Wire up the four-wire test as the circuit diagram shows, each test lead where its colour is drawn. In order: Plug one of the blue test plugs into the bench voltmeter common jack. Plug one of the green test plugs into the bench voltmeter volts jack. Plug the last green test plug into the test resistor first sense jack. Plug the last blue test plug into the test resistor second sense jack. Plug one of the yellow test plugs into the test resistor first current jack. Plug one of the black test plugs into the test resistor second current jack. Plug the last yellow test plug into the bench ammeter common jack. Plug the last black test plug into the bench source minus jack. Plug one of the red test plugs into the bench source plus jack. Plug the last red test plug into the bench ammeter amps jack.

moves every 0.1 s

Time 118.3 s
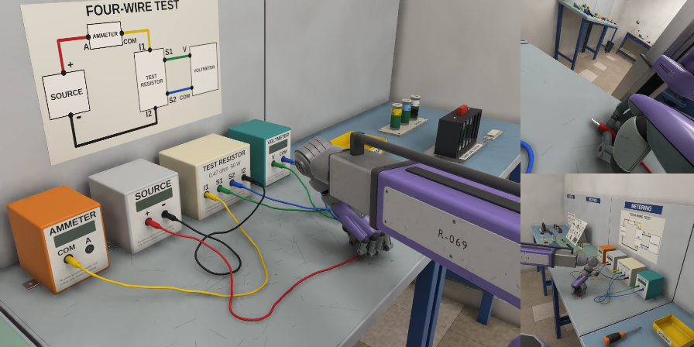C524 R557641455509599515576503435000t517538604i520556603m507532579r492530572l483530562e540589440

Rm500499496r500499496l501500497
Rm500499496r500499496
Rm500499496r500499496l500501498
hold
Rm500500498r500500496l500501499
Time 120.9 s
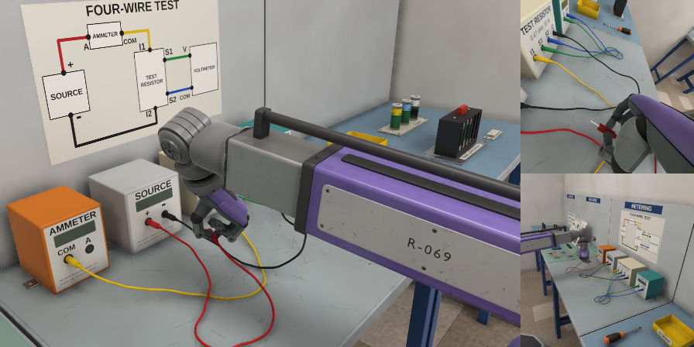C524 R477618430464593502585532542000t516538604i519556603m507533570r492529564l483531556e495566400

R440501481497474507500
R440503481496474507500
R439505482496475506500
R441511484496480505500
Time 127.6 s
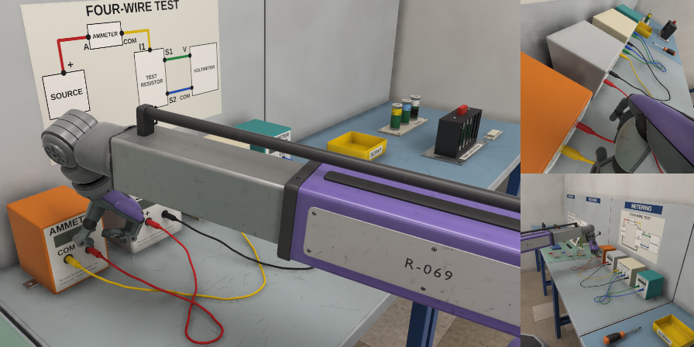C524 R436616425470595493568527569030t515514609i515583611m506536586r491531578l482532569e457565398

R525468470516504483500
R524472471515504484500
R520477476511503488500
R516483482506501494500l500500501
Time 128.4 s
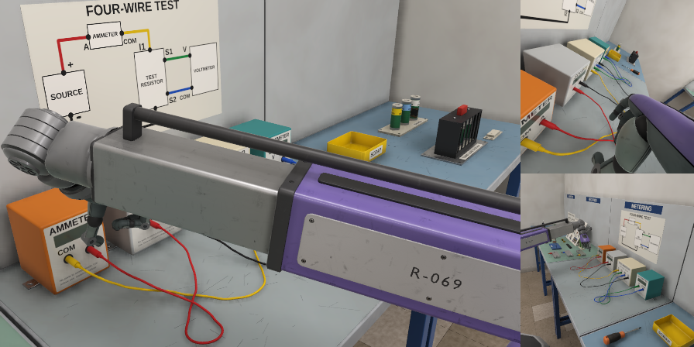C524 R446605413488599512573501568035t515510613i515585614m506536586r491531578l482532570e458559378

hold
hold
hold
hold
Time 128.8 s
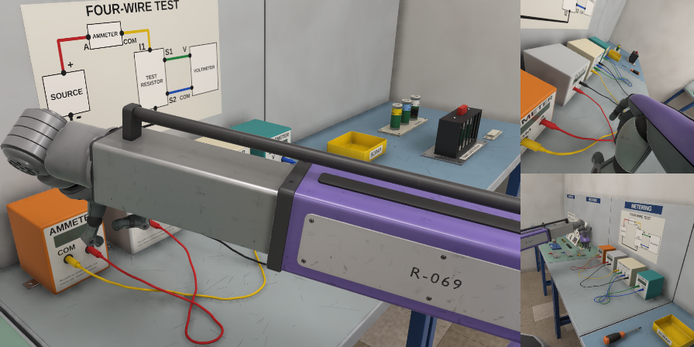C524 R446605413489599512573501568035t515510613i515585614m506536586r491531578l482532570e458559378

hold
hold
hold
hold
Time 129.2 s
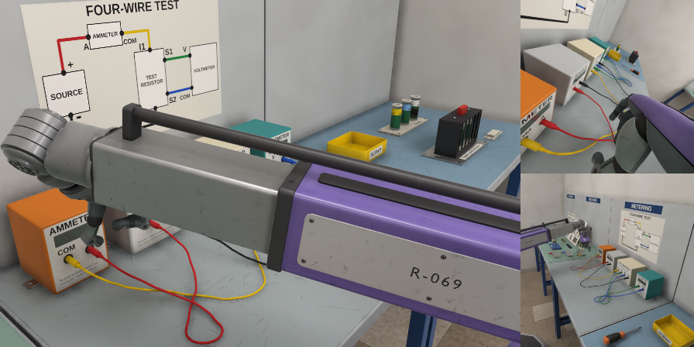C524 R446605413489599512573501568035t515510613i515585614m506536586r491531578l482532570e458559378

done
